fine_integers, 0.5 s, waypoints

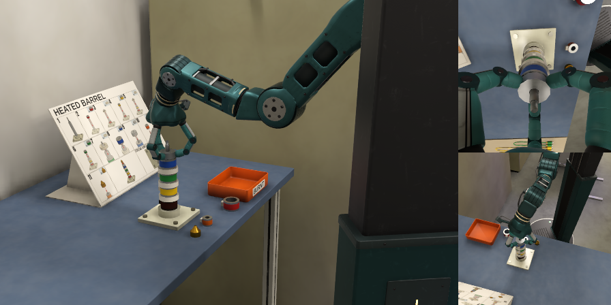R 392 424 169, 0 -1 -100, -91 -42 1, 35, tips 0 -26 136, 23 13 136, -22 13 135. Base. Camera -1011 436 652, 94 -11 -32, -12 -99 0
39189,42376,16919,26430,-16850,-6,3510,0,-2632,13557,2254,1302,13556,-2182,1260,13511,0,0,0

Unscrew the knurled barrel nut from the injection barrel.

39324,42427,16938,28957,-12147,9,2037,0,-1948,13242,1347,697,12959,-1394,767,13097,1,-1,-2
